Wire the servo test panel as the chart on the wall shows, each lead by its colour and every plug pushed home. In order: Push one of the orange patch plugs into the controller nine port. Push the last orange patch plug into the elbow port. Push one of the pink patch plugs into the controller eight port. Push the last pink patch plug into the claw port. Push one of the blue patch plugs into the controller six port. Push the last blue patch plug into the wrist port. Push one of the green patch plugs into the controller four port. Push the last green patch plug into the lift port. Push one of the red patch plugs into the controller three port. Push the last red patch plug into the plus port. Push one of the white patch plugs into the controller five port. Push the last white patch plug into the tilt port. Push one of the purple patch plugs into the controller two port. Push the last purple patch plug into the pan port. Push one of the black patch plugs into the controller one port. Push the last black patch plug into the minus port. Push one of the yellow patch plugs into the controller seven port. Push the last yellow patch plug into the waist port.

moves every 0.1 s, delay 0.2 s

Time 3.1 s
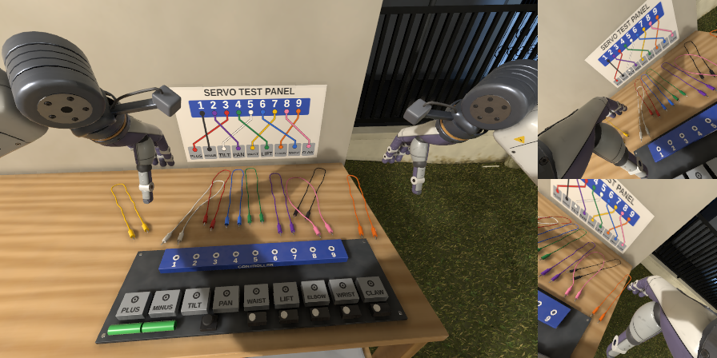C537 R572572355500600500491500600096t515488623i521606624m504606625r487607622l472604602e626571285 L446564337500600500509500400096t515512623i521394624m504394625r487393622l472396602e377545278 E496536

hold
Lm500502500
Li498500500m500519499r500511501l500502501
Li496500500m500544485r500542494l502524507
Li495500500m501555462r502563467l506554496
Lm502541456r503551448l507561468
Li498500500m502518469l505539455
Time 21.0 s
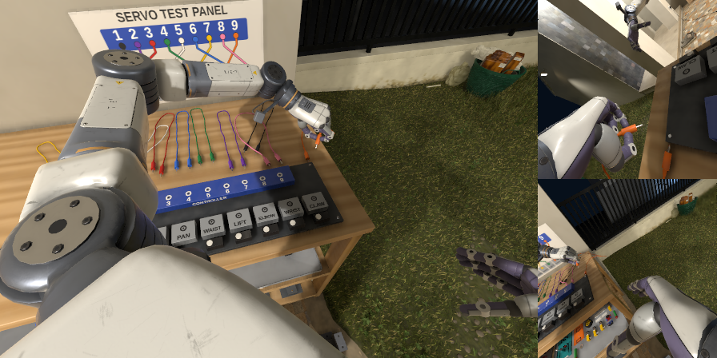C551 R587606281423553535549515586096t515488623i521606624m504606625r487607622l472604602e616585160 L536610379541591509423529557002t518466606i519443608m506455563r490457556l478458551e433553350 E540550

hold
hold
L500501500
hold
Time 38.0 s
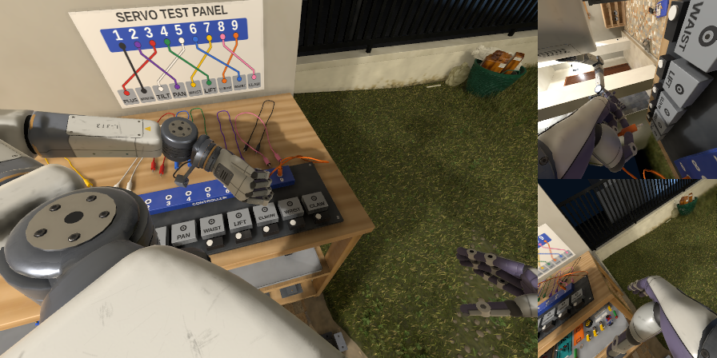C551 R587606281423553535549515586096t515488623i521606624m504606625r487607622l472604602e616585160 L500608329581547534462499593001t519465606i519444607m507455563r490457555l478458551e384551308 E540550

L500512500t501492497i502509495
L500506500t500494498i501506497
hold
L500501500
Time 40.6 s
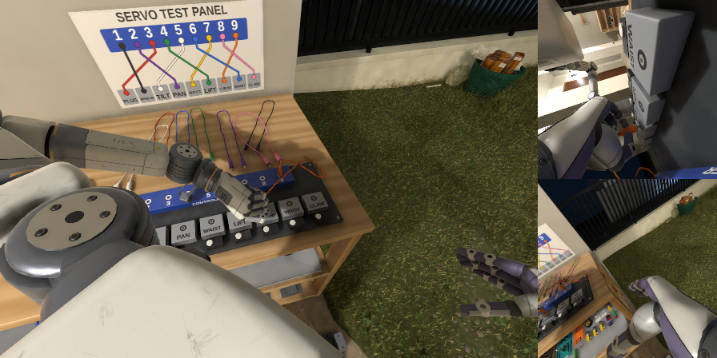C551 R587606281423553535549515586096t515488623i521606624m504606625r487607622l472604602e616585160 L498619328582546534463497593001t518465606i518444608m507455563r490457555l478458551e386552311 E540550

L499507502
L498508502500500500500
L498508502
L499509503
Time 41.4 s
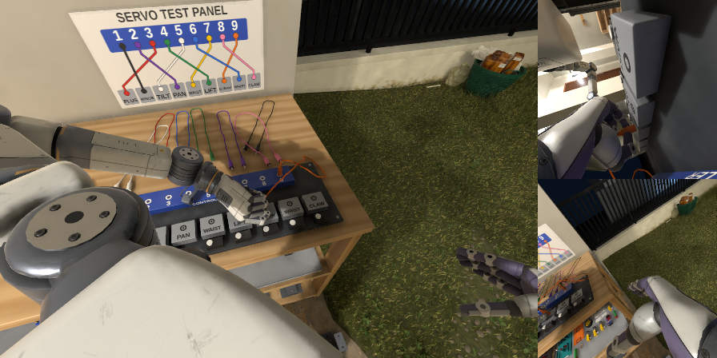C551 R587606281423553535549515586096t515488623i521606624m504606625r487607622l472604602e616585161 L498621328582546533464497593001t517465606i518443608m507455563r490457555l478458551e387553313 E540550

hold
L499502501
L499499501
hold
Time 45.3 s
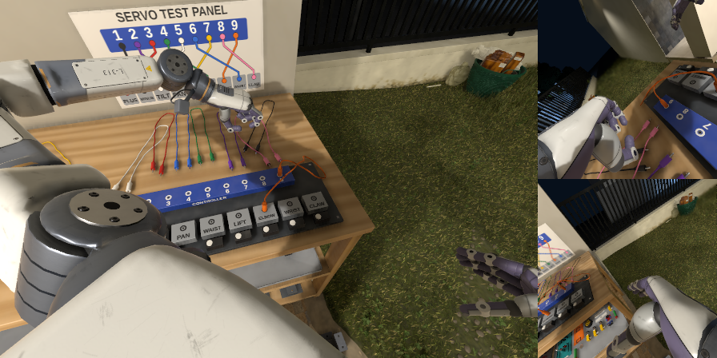C551 R587606281423553535549515586096t515488623i521606624m504606625r487607622l472604602e616585160 L482599378520598504404520481010t517471606i518435607m507457574r490460566l478461560e391545319 E540550

L498517510483482506500
L499517505488487504500
L500516502493492502500
L500510500497497501500
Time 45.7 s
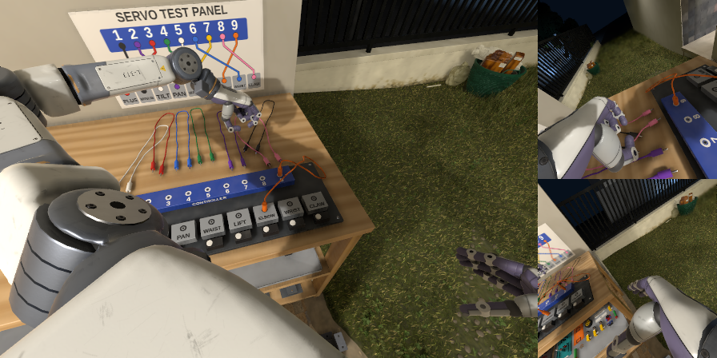C551 R587606281423553535549515586096t515488623i521606624m504606625r487607622l472604602e616585160 L480606383513597482412504453010t517471606i518435607m507457574r490460566l478461560e395551324 E540550

hold
L500500500
hold
L501501498
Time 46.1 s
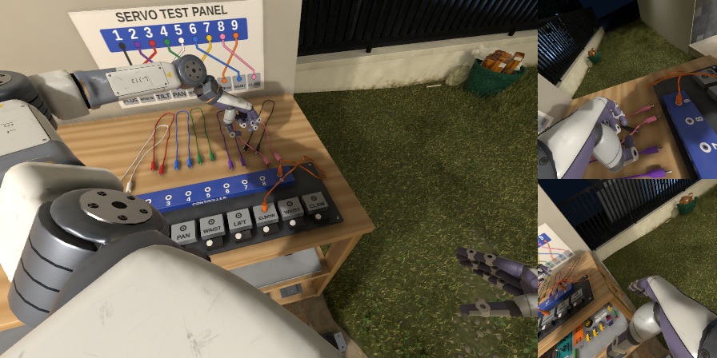C551 R587606281423553535549515586096t515488623i521606624m504606625r487607622l472604602e616585160 L480609383513597479414501449010t517471606i518435607m507457574r490460566l478461560e396551325 E540550

L507505489497502499500
L515512480493504497500
L523525479489506495500
L527537485487507494500
L525542494488506494500
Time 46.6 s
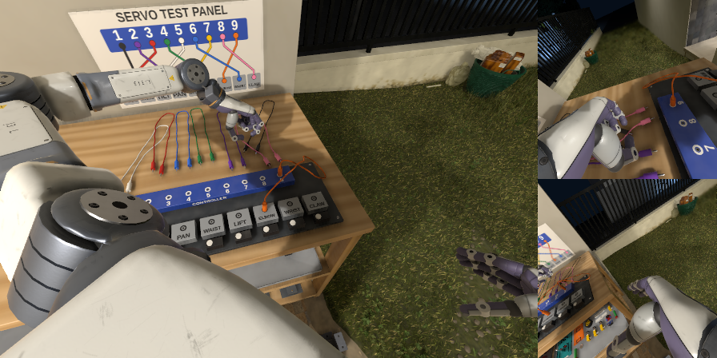C551 R587606281423553535549515586096t515488623i521606624m504606625r487607622l472604602e616585160 L486614376516594470411500454010t517471606i518435607m507457574r490460566l478461560e397555327 E540550

L519538502492504496500
L511528504
L506517502
L503511502500500500500
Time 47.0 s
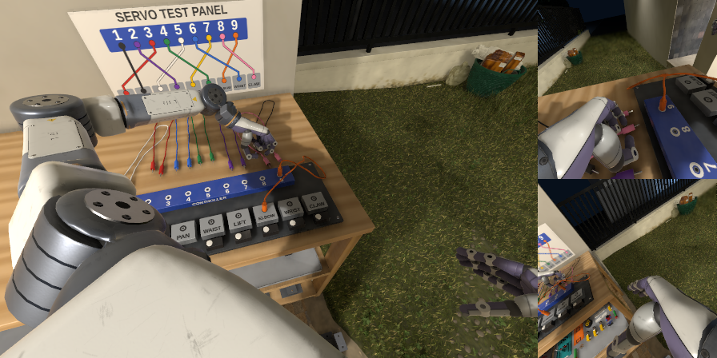C551 R587606281423553535549515586096t515488623i521606624m504606625r487607622l472604602e616585160 L494629375519588457408500460010t517471606i518435607m507457574r490460566l478461560e406567332 E540550

L502509501
L503507502
L504505502e504500503
hold
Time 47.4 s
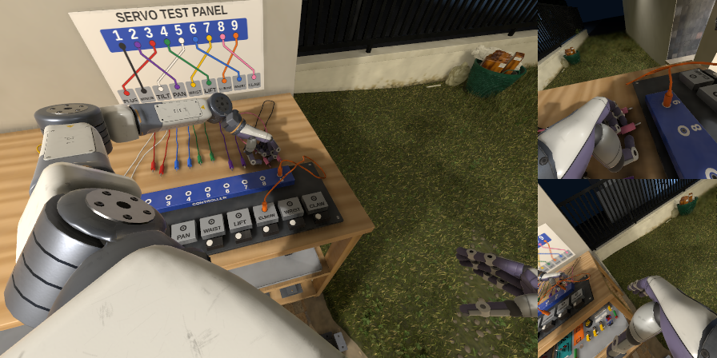C551 R587606281423553535549515586096t515488623i521606624m504606625r487607622l472604602e616585160 L495633375519588457408500460010t518471606i518435607m507457574r490460566l478461560e407570334 E540550

L502503501i500499501
Lt499500501
L501503500
Lt498500501i499498501
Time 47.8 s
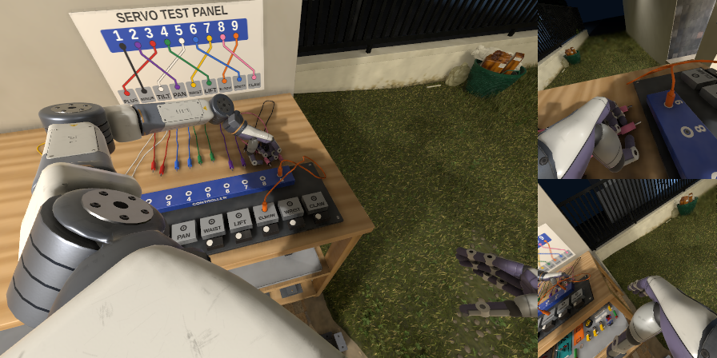C551 R587606281423553535549515586096t515488623i521606624m504606625r487607622l472604602e616586160 L496633376519588457408500460010t518471606i518436607m507457574r490460566l479461560e408570335 E540550

hold
Li499498501
hold
Lt498495500i500504501
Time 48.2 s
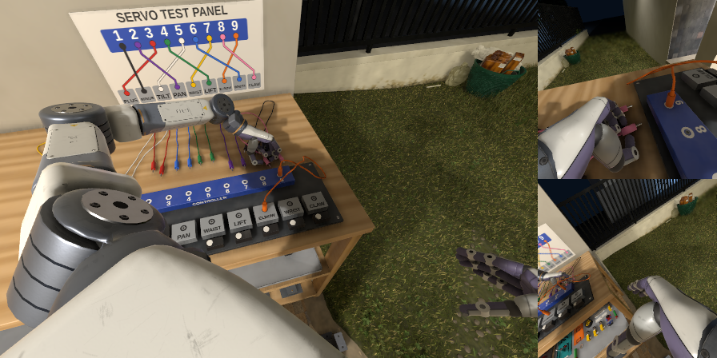C551 R587606281423553535549515586096t515488623i521606624m504606625r487607622l472604602e616586160 L496633376519589458408500460010t518471606i518436607m507457574r490460566l479461560e408570335 E540550

Lt499495500
Li500505500
Li501505500
Li501505500
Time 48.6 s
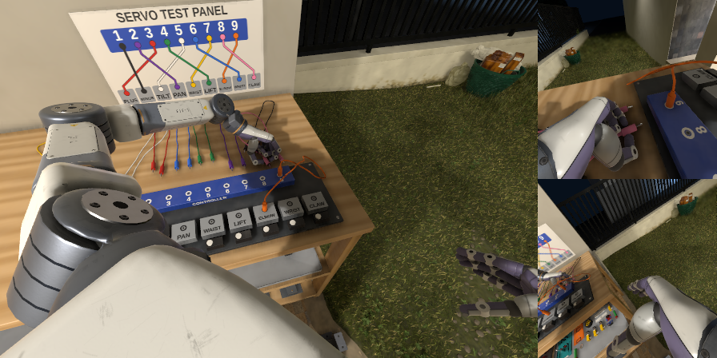C551 R587606281423553535549515586096t515488623i521606624m504606625r487607622l472604602e616586160 L496633377519589458409500460005t518467606i518438608m507457574r490460566l479461560e408570335 E540550

Lt500501500i500501500
Lt500498498i500504497m500500499r500500499l500500499
Lt500492496i501508495m500500497r500500497l501500497
Lt501488494i502511494
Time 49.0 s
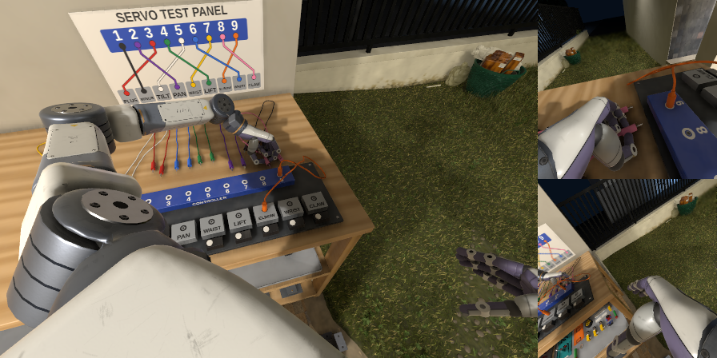C551 R587606281423553535549515586096t515488623i521606624m504606625r487607622l472604602e616586160 L496633376519589458409500460003t518466606i519442608m507457574r490460566l478461560e408570335 E540550

L499498500t501489495m500500497r500500497l501499497
L500493500t501488495i502512495m500500497r500500497l501500498
L500485500501501499500t501490496i502510496m500500497l500500498
L500480499504503498500t501494498i501507498m500500497r500500497l500500498
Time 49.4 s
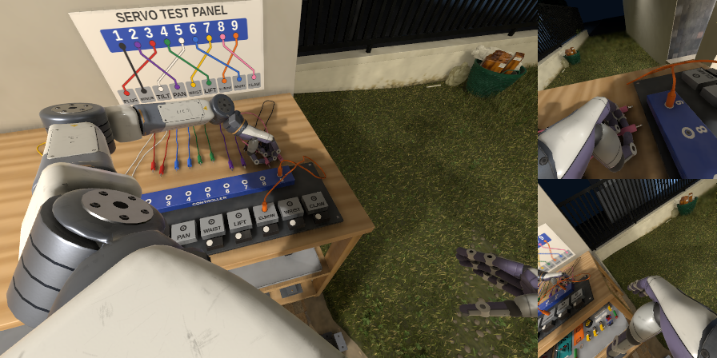C551 R587606281423553535549515586096t515488623i521606624m504606625r487607622l472604602e616585160 L496633376519588457408500460000t518465605i519443607m507456571r490460562l479460556e408569334 E540550

L500479499509507496500t501495498i501505498m500500497l500500498
L500481498513511493500i501505497m500500497r500499497l500499498
L500481498516514491500m500500497l500499498
L500480497518515490500i501506496m500500497
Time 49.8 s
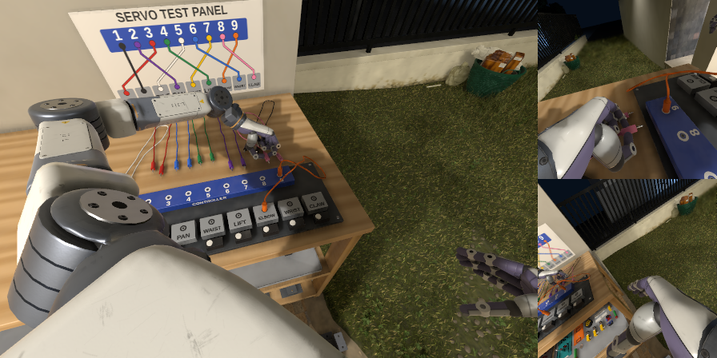C551 R587606281423553535549515586096t515488623i521606624m504606625r487607622l472604602e616585160 L496625376520591464406507467001t518465606i518443608m507456567r490460559l479460554e405566333 E540550

L500479495519516490500i501505497m500499498r500499499l500499499
L499479494519516490500i501506497l500499499
L499479494519516490500i501505497m500499499r499499499
L499480494519516490500i501506497r499499499
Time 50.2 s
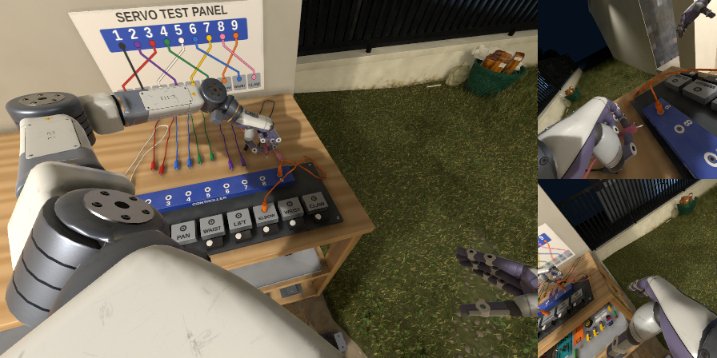C551 R587606281423553535549515586096t515488623i521606624m504606625r487607622l472604602e616585160 L497617375527595484404526493001t518465606i519443608m507456563r490459557l478459552e401561330 E540550

L499481493518515491500i501505497
L499481492518515491500i501506497r500499499
L499483493516514491500i501505497
L499486494513512493500
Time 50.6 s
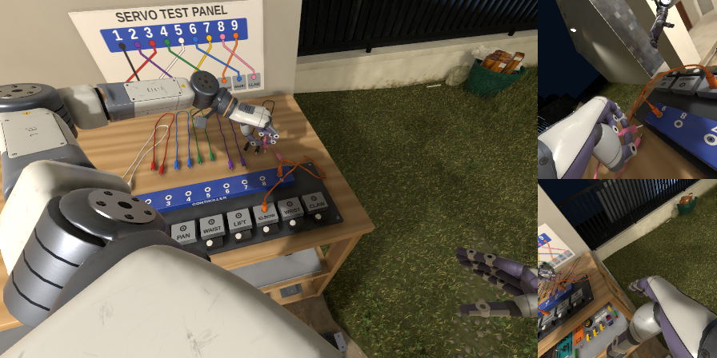C551 R587606281423553535549515586096t515488623i521606624m504606625r487607622l472604602e616585160 L497607373539592505411537526001t518465606i519443608m507455563r490458556l478458551e398555327 E540550

L500492497508507496500
hold
hold
hold
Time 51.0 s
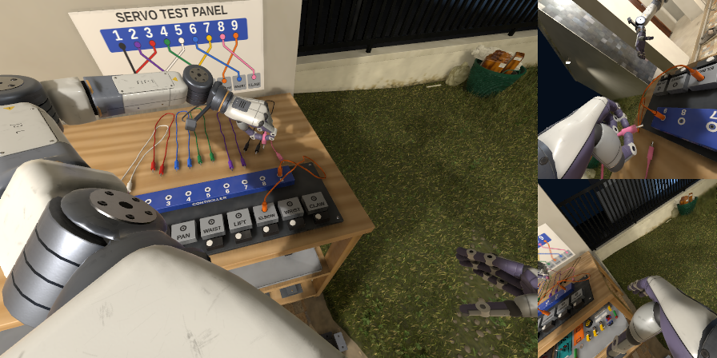C551 R587606281423553535549515586096t515488623i521606624m504606625r487607622l472604602e616585160 L497603372546588513417538541001t518465606i519443608m507455563r490457556l478458551e397553326 E540550

L499495494505505497500
L498490487512510493500
L497487481517513490500
L497488478519515489500
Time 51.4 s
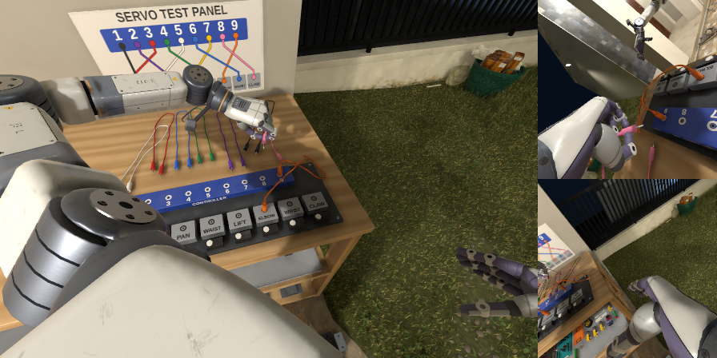C551 R587606281423553535549515586096t515488623i521606624m504606625r487607622l472604602e616585160 L497601369551585516422538549001t518465606i519443608m507455563r490457556l478458551e395551324 E540550

L497491476520517489500
L497497476520517489500
L498506478521517489500t501493497i501507496
L498515483521517488500t501491496i501508495
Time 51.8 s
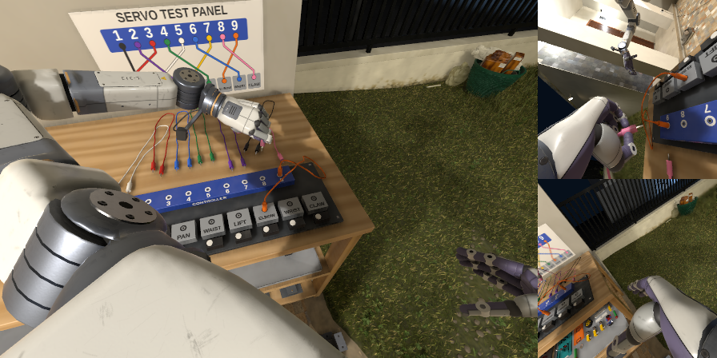C551 R587606281423553535549515586096t515488623i521606624m504606625r487607622l472604602e616585160 L496597361565572524439532572001t518465606i519443608m507455563r490457556l478458551e392544320 E540550

L498522489520517488500t501490495i501510494
L499525494519516489500t502489494i502511493
L499525497516513492500t501493496i501507496
L500523498512510494500t501495498i501505497
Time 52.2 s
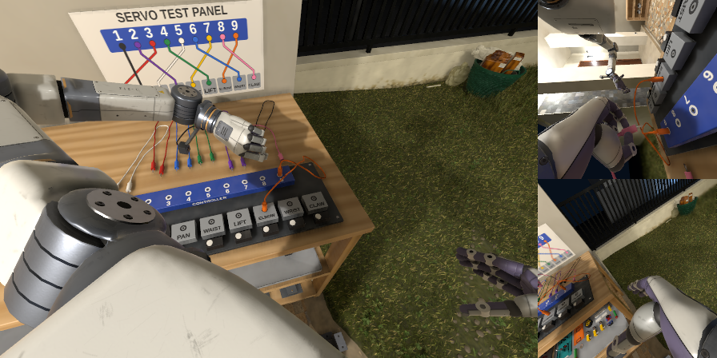C551 R587606281423553535549515586096t515488623i521606624m504606625r487607622l472604602e616585160 L496603355582552525462515591001t518465606i518443608m507455563r490457556l478458551e393547321 E540550

L500521499507505497500
L500520500
L500515500
L500508500
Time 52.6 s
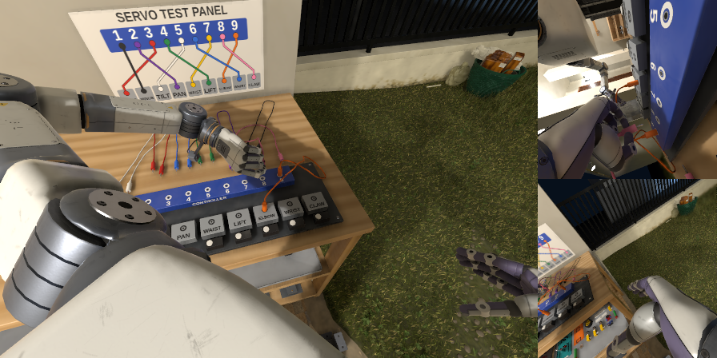C551 R587606281423553535549515586096t515488623i521606624m504606625r487607622l472604602e616585160 L496612354588542523474503596001t519465606i519443608m507455563r490457556l478458551e395551323 E540550

hold
L500501500
hold
hold
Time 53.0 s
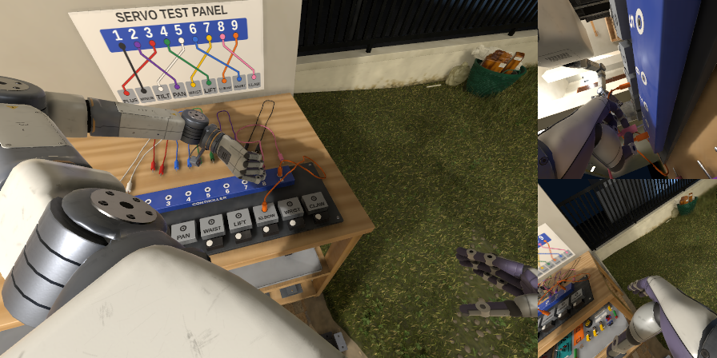C551 R587606281423553535549515586096t515488623i521606624m504606625r487607622l472604602e616585160 L496615354588542523474503596001t519465606i519443608m507455563r490457556l478458551e395552324 E540550

hold
L500501500501500500500
L500503500503500500500
L500505499
L500505499
L499506500
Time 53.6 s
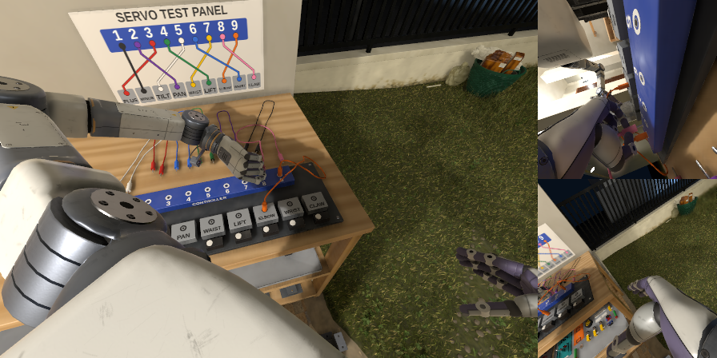C551 R587606281423553535549515586096t515488623i521606624m504606625r487607622l472604602e616585160 L496616354588542524474501596001t519465606i519443608m507455563r490457556l478458551e395552324 E540550

L498506500
L499504500
Lt501494497i500506497
L500502500t501493496i500507496
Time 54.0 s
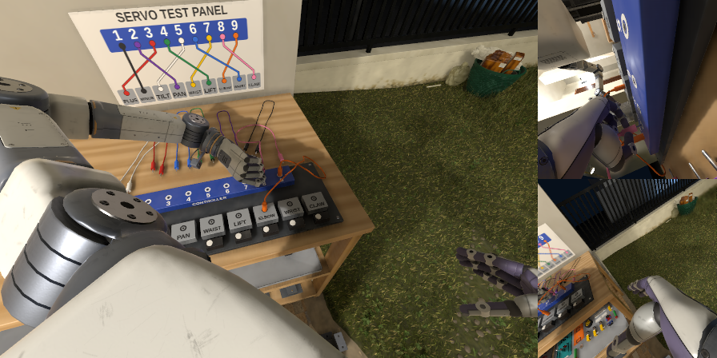C551 R587606281423553535549515586096t515488623i521606624m504606625r487607622l472604602e616585160 L496618354588542524474501596002t518465606i519443608m507455563r490457556l478458551e395553324 E540550

Lt501491496i501508496
Lt502488494i502511494
L499504500t502484492i503515491
L498506501t503483490i504516489
